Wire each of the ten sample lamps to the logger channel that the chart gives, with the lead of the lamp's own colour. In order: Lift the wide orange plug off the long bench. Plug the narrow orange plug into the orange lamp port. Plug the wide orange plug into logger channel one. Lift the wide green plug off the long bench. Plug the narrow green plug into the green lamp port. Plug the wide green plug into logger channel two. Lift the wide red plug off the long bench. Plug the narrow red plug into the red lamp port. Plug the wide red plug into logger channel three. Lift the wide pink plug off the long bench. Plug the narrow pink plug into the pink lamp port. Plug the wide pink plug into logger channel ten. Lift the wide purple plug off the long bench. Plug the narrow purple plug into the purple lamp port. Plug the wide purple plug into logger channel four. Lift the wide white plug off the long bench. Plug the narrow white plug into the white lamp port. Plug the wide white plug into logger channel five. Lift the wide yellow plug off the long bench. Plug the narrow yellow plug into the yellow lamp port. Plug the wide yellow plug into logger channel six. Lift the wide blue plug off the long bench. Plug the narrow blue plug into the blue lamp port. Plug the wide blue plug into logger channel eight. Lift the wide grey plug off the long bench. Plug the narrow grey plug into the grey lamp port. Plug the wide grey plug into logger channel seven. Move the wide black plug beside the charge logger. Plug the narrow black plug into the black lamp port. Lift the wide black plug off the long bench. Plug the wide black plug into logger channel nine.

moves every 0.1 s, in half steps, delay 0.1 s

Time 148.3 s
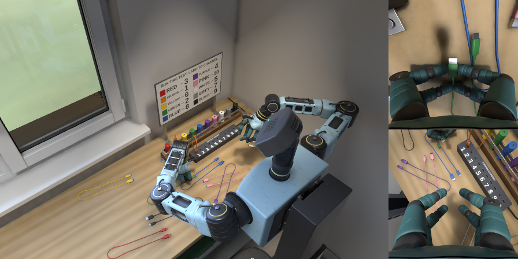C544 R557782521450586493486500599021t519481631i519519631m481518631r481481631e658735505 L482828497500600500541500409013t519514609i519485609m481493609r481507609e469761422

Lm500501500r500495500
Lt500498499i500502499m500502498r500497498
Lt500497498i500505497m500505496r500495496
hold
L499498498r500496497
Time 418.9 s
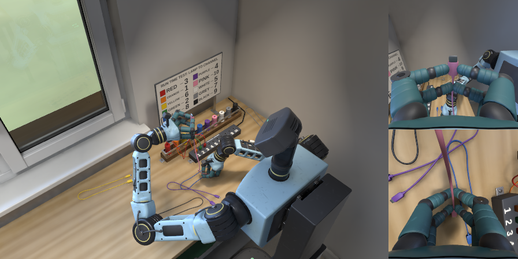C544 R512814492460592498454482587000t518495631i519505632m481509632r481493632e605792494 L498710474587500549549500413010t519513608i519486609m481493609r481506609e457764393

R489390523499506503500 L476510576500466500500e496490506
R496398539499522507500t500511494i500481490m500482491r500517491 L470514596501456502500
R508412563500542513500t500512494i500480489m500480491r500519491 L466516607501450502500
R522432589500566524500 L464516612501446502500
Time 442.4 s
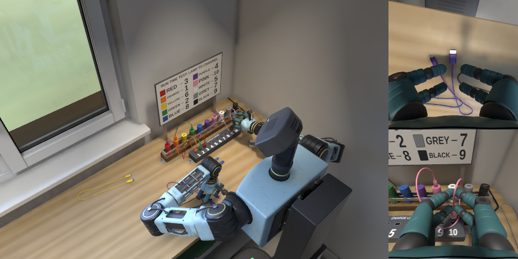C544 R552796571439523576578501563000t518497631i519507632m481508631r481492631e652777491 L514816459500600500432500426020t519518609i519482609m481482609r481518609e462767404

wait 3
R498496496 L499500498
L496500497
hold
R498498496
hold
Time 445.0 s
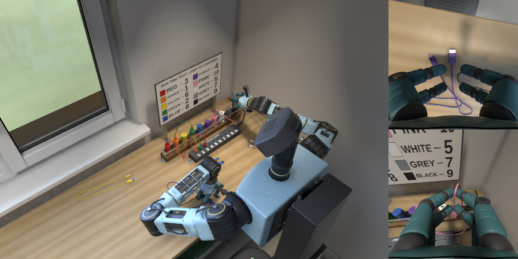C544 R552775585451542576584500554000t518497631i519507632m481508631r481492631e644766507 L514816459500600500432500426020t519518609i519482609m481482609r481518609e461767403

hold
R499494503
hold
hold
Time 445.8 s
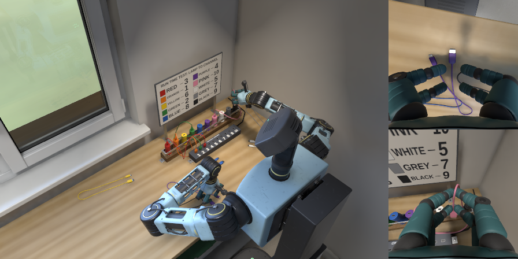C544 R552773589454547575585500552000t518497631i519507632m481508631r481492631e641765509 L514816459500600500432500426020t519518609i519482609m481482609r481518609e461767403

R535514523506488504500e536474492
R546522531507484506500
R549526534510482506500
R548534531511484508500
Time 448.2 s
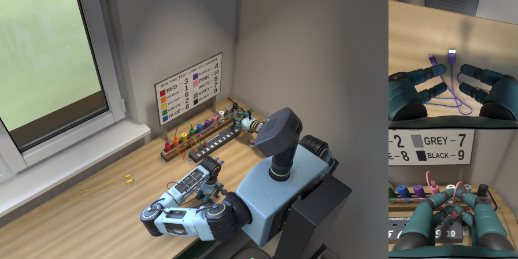C544 R552796572439523576578500563000t518497631i519507632m481508631r481492631e644789480 L514816459500600500432500426020t519518609i519482609m481482609r481518609e461767403

hold
hold
hold
R500502496
R499506494
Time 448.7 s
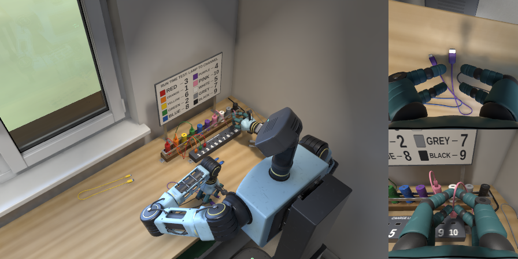C544 R552796571439522576578500563000t518497631i519507632m481508631r481492631e644790479 L514816459500600500432500426020t519518609i519482609m481482609r481518609e461767403

R499512489497500499500
R501516488496500497500
R501518488
R500518491498502496500
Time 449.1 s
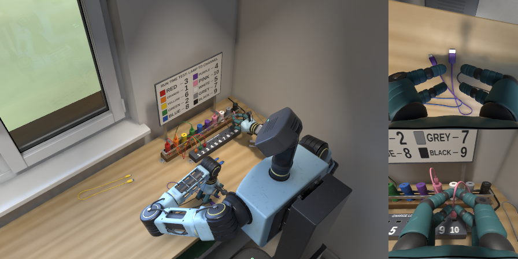C544 R552798569439524576578501563000t518497631i519507632m481508631r481492631e644790478 L514816459500600500432500426020t519518609i519482609m481482609r481518609e461767403

R497514495
R496508497
R497506499499500498500
R498506501
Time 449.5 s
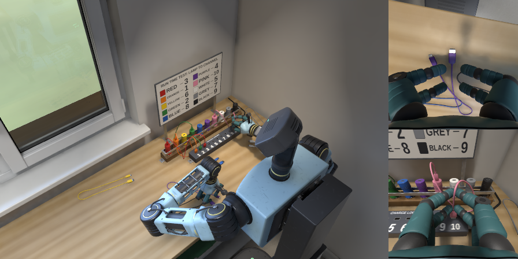C544 R551800569440525576578500562000t518497631i519507632m481508631r481492631e643791477 L514816459500600500432500426020t519518609i519482609m481482609r481518609e461767403

R498506501
R499506503
R498506501
R498506501
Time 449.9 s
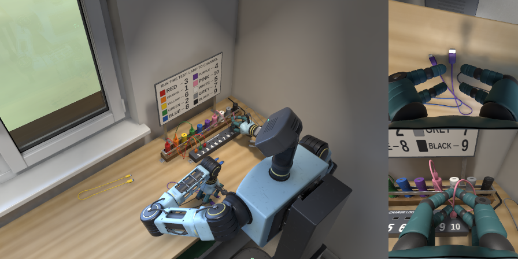C544 R551802569440526576578500562000t518497631i519507632m481508631r481492631e642791478 L514816459500600500432500426020t519518609i519482609m481482609r481518609e461767403

R498506501
R500508500
R500512500
R500516500
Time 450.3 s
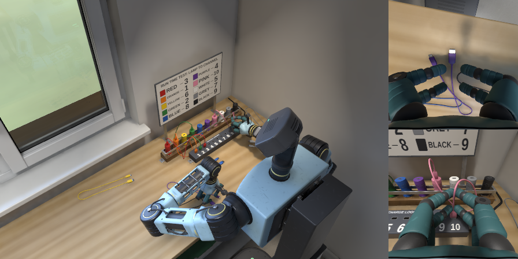C544 R551802570440525576578500562000t518497631i519507632m481508631r481492631e642792478 L514816459500600500432500426020t519518609i519482609m481482609r481518609e461767403

R500520500
R500524500
R500528500 L501500502
R500532500
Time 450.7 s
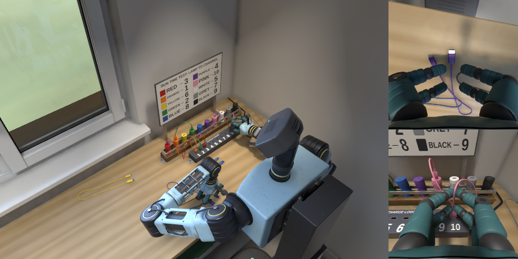C544 R551803570440524576578499562000t518497631i519507632m481508631r481492631e641792477 L514816459500600500432500426020t519518609i519482609m481482609r481518609e461767403

R500534500
R501532502
R501526502
R501520502
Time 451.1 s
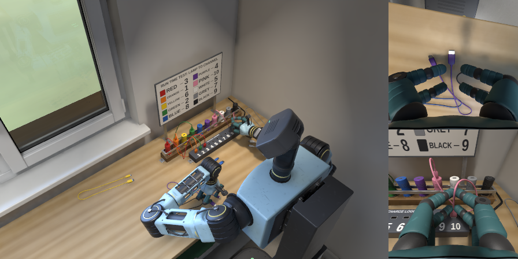C544 R551803569439523576578499563000t518497631i519507632m481509631r481492631e640792477 L514815459500600500432501426020t519518609i519482609m481482609r481518609e462767404

R501516502
R501514502
hold
hold
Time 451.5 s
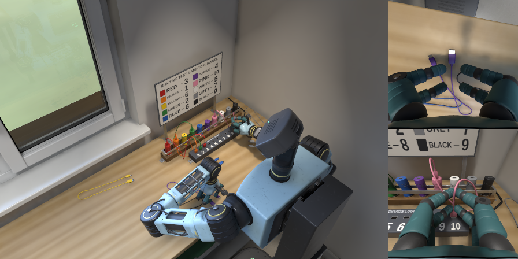C544 R551803569440524576578499562000t518497631i519507632m481509631r481492631e641792477 L514816459500600500432500426020t519518609i519482609m481482609r481518609e462767404

hold
R502510499
R502506499
R500496500e508492507
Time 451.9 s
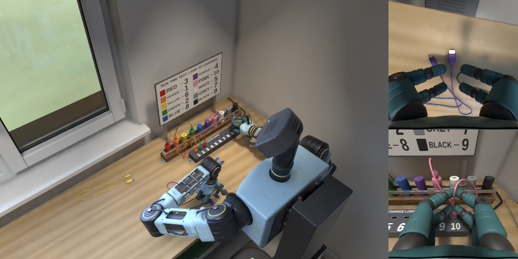C544 R551803569440525576578500562000t518497631i519507632m481509631r481492631e641792477 L514816459500600500432500426020t519518609i519482609m481482609r481518609e462767404

R500486500
R500474500
R501466497
R503466496t500509496i500485493m500488495r500512495
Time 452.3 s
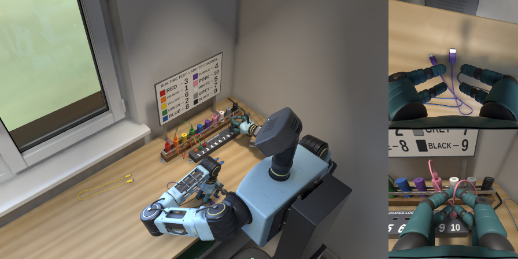C544 R551801570440526576578500562000t518497631i519507632m481509631r481492631e642791478 L514816460500600500432500426020t519518609i519482609m481482609r481518609e462767404

R501474497t500507497i500489495m500492497r500507497
hold
hold
Rr500508497
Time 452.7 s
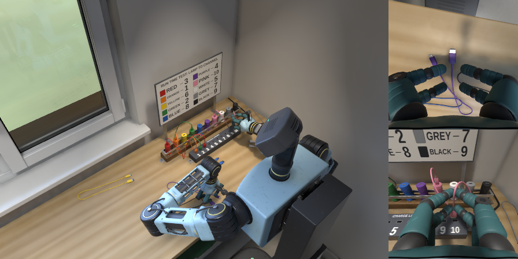C544 R551797570440526576578500562000t518496632i519508632m481509631r481492631e643790480 L514816459500600500432500426020t519518609i519482609m481482609r481518609e461767403

R501498497
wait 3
R503502496
R505506496502498499500
R506514495
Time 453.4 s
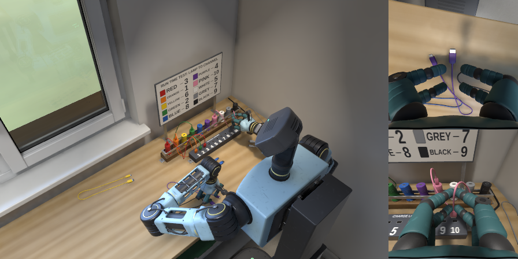C544 R551797570440526576578500562000t518496632i519508632m481509631r481492631e643790480 L514816459500600500432500426020t519518609i519482609m481482609r481518609e462767404

R507518497503496496500
R505518497
R502514499
R500510500
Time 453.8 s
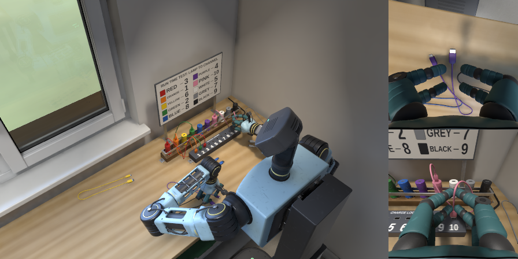C544 R552799569439526575577498564000t518496632i519508632m481509631r481492631e644789479 L514816459500600500432500426020t519518609i519482609m481482609r481518609e462767404

R498508501
R498506501
R498506501
R498506501
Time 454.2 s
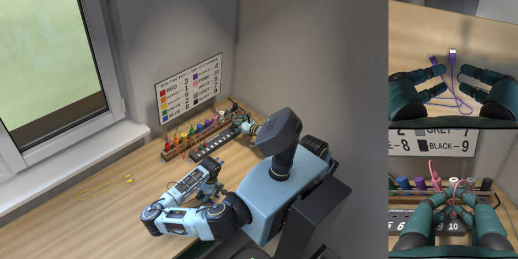C544 R552801570439526575577498564000t518496632i519508632m481509631r481492631e644790479 L514816459500600500432500426020t519518609i519482609m481482609r481518609e462767404

R498506501
R500508500
R500510500
R499512498
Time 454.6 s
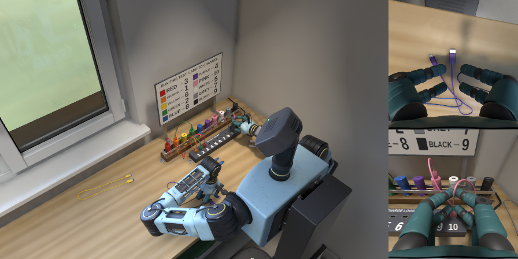C544 R552802570439526575577498564000t518496632i519508632m481509631r481492631e643790479 L514816459500600500432500426020t519518609i519482609m481482609r481518609e462767404

R499514498i500488495m500491496
R499516498t500509496i500486494m500489495r500510496
R500520500t500510496i500484493m500487495r500512495
R500522500t500511495i500483492m500486494r500513494
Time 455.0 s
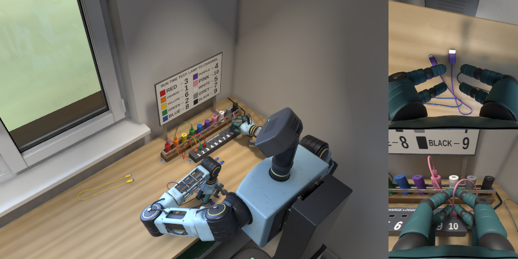C544 R551803570439525575577498564000t518497632i519508632m481509631r481492631e643791478 L514816459500600500432500426020t519518609i519482609m481482609r481518609e462766403

R501526502t500512494i500481491m500484493r500515493
Rt500513493i500479489m500483491r500516492
hold
R502510499
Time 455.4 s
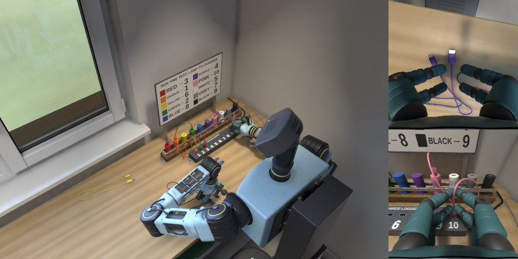C544 R551805570439525575577498564000t518497632i519508632m481509631r481492631e642791478 L514816459500600500432500426020t519518609i519482609m481482609r481518609e462767404

R501504497r500516492
R501500497
R501498497
hold
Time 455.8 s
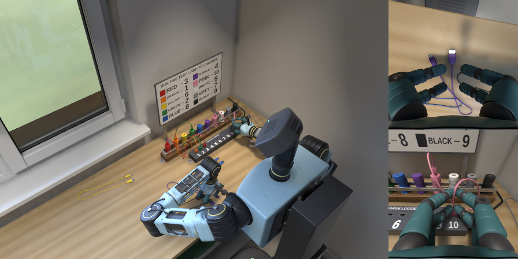C544 R551805570439525575577498564000t518497632i519508632m481509631r481492631e642791478 L514816459500600500432500426020t519518609i519482609m481482609r481518609e462767404

hold
hold
L501508497500502500500
L502520499
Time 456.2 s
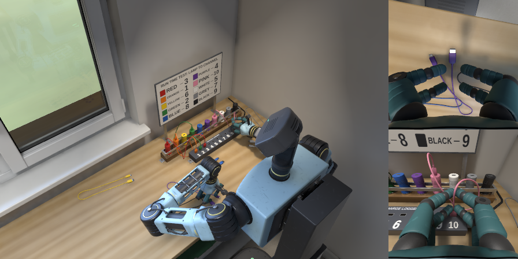C544 R552805570439526575577498564000t518497632i519508632m481509631r481492631e642791478 L514816459500600500432500426020t519518609i519482609m481482609r481518609e462767404

L503536501500504500500
L503548501501504502500
L503548501
L502544499
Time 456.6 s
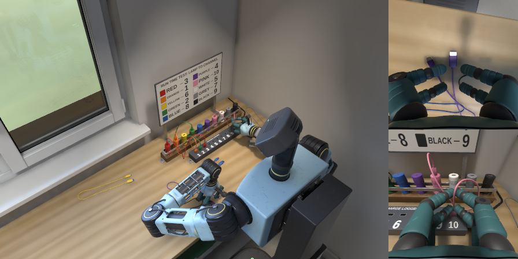C544 R552805570439526575577498564000t518497632i519508632m481509631r481492631e642791478 L514821460500600500431500428020t519518609i519482609m481482609r481518609e462768403

L502536499500502500500
L501530497
L501524497
L501516497
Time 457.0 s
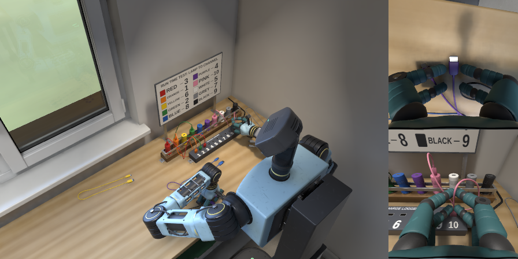C544 R552805570439526575577498564000t518497632i519508632m481509631r481492631e642791478 L514827460500600500430500428020t519518609i519482609m481482609r481518609e463770403

R501500497
Lt500495500i500505500m500504500r500495500
Lm500504501
L499508498m500504501
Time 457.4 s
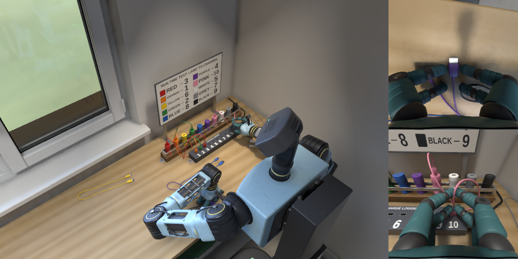C544 R552805570439526575577498564000t518497632i519508632m481509631r481492631e642791478 L514828460500600500430500429016t519516608i519484608m481483608r481516608e464770403

L499508498t500496501i500504501m500504501r500496501
Lt500501501i500499501m500504501r500496501
Lm500504501r500496501
Lm500504501r500496501
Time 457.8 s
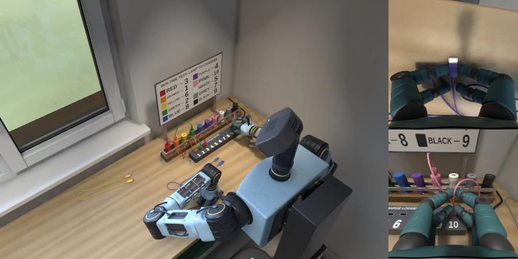C544 R552805570439526575577498564000t518497632i519508632m481509631r481492631e642791478 L514828460500600500430500429011t519513608i519486608m481488608r481511608e464770403

Lm500504501r500496501
Lm500504501r500496501
Lm500504501r500496501
Lm500504501r500496501
Lm500504501r500496501
Lm500501500r500499500
Lt500498499i500503499m500503498r500497498
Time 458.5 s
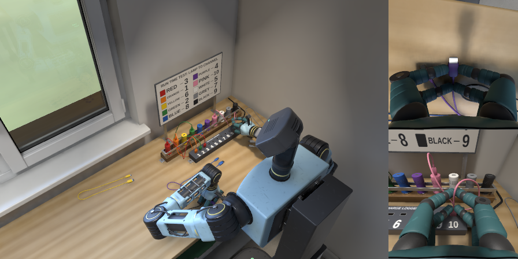C544 R552805570439526575577498564000t518497632i519508632m481509631r481492631e642791478 L514828460500600500430500428013t519514609i519486608m481493609r481507609e464770403

Li500504498m500504497r500496497
L499502498
L499494498
L499478498
L501466497
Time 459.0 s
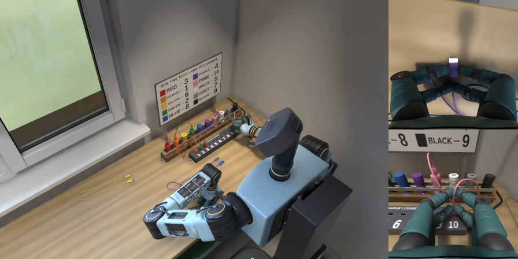C544 R552805570439526575577498564000t518497632i519508632m481509631r481492631e642791478 L514828460500600500430500428011t519514608i519487608m481493608r481507608e464771403

L501462497
L501470497
L499480498
L500490500
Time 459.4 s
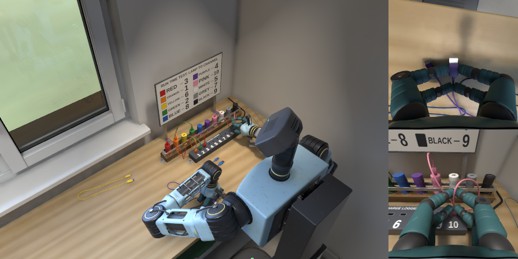C544 R552805570439526575577498564000t518497632i519508632m481509631r481492631e643791478 L514822460500600500430500428011t519514608i519487608m481493608r481507609e463769403

hold
hold
hold
Rt500512494i500480490m500483492 L501496497499500498500t500498499
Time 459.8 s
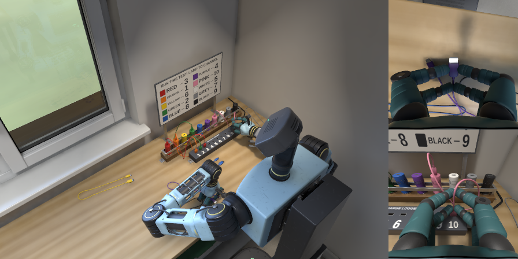C544 R552805570439526575577498564000t518497632i519508632m481509631r481492631e643791478 L514822460500600500430500428011t519514608i519487608m481493608r481507609e463769404

Rt500506496i500486493m500488495r500510495 L501492497498500496500
Rt500496499i500498497m500498498r500500499 L499484498495500494500
Rt500489499i500506498m500506499r500493500 L499476498491500491500
Rt500489500i500508499m500507500r500492500 L499464498487500486500
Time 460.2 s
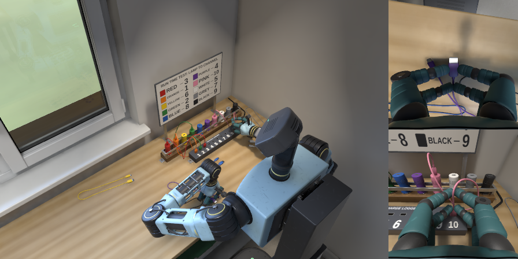C544 R552805570439526575577498564000t518494631i519507631m481509631r481492631e643791478 L514820460502600498430500428011t519514608i519487608m481493608r481507609e463768403

Rt500492500m500507500r500492500 L502454499483500482500
Rr500496500 L501442497478500477500
R501496497m500501500r500499500 L503432496474500473500
R505494496 L501420497471500467500e493470523
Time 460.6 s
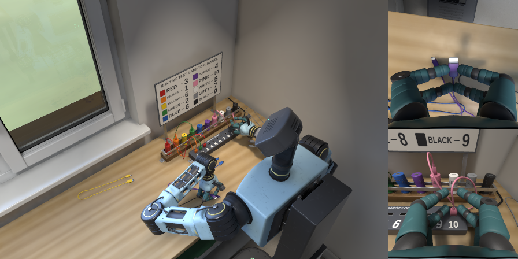C544 R552805570439526575577498564013t518485631i519515631m481516631r481484631e643791478 L515813460512599489430500428011t519513608i519487608m481493608r481507609e462767405

R508492489 L502408499467498463500e490454529
R518486478 L500394500465496459500e481430531
R528478465e534486477 L500380500462494456500e481418529
R538470449e548480466 L498364501462490452500e483420526
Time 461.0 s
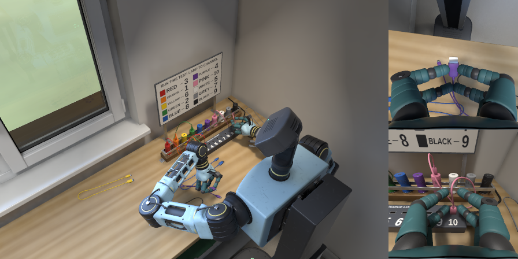C544 R553804568439526575577498564014t518485631i519515631m481515631r481484631e644791477 L515799459530591472431501428011t519513608i519487608m481493609r481507609e461761408

R540462439497498499500t500497500i500503500m500503500r500497500 L499350503460488448500e488426521
R515458433491492495500 L500338504461482445500e493442519
R476456436485484492500t500497500i500503500 L498330505462480447500e498458514
R428456432476470482500 L496328506464476448500e497466508
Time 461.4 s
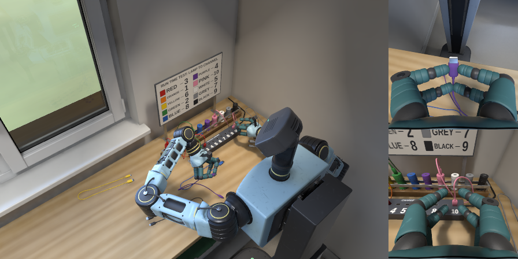C544 R558798559438528573576499565018t518483631i519517631m481518631r481482631e652786472 L516775459555572457437503423011t519513608i519487608m481493609r481507609e458749412

R392458425472456473500 L496326506470472450500
R384460409471442463500 L495326504473466453500
R397464394472432456500 L495326504477460456500
R423466379479424450500 L494326505482454458500
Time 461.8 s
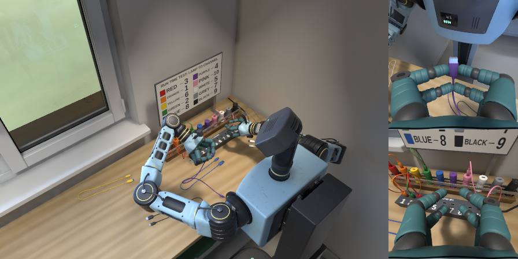C544 R541792548428546553559500581020t518481631i519518631m481518631r481482631e653777489 L516747461577548458450504413011t519513608i519487608m481493609r481507609e457743412

R448468372483420450500 L495328504486448460500e483484464
R473468369489414450500 L494334507489442463500e486502467
R496470369492410451500 L495344509490438465500e491520471
R519472376495408452500 L497358517493438466500e497534479
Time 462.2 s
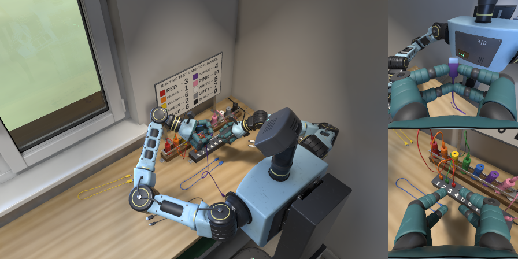C544 R533788528430569518521496598021t518481631i519518631m481518631r481481631e646766505 L515720463593529479477505403011t519513608i519487608m481493608r481507609e455740408

R533474387497412453500 L502372523494438469500e502530495
R538478411499428461500 L509388533498440472500e506530504
R534482437500446471500 L519400540499444474500e505518506
R524490462499466483500 L528418549500448478500
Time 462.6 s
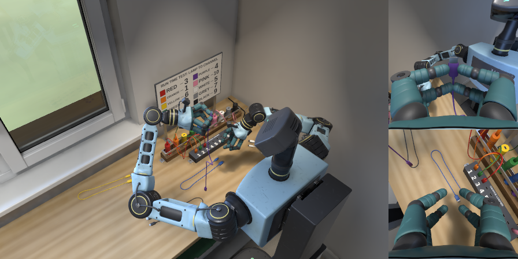C544 R537785510447584490477498597021t518481631i519518631m481518631r481481631e640763511 L516700467598514510510503400011t519513608i519487608m481493608r481507609e455744406

R513494481 L535432554502452481500
L539450559501456484500
L539466559503460488500
L535484556502466490500
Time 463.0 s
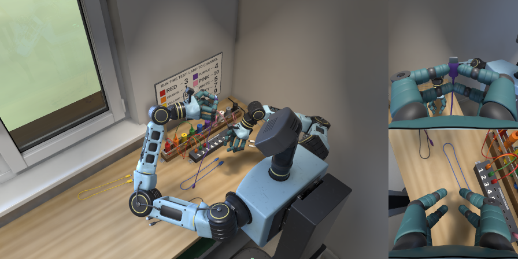C544 R539784507453587484467500594021t518481631i519518631m481518631r481481631e638762513 L521690476594505534534501406011t519513608i519487608m481493608r481507609e455743407

L534498553503472492500
L529512548502480495500
L525520543502486495500
L514526535
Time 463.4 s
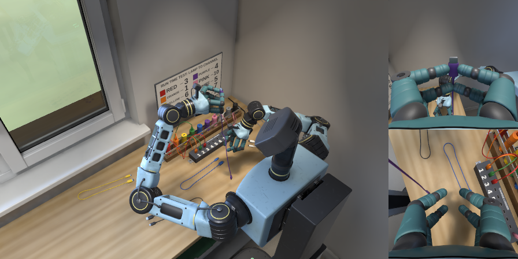C544 R539784507453587483467500594021t518481631i519518631m481518631r481481631e637762513 L526689485589501546546500411011t519513608i519487608m481493608r481507609e455741409

L503528525
L487530510
L471532496
L452534478
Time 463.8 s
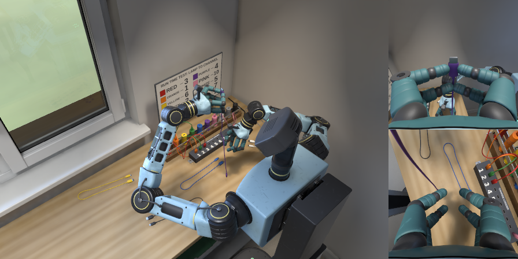C544 R539784507453587483467500594021t518481631i519518631m481518631r481481631e637762513 L526693489587500549549500413011t519513608i519487608m481493608r481507609e456744410

L437534466
L423534454e485532436
L417532451
L415530447
